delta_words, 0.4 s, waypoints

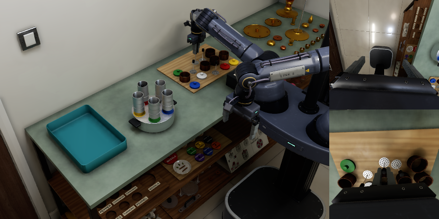R 164 1119 1789, 0 100 0, 71 0 70, 13. L 247 882 906, 0 100 0, -66 0 75, 110. Base. Camera 2011, -1 66 75, 100 2 0

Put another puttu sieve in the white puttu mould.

R up 15 near 1 close 13 L right 0 tipaway 0 B500500500
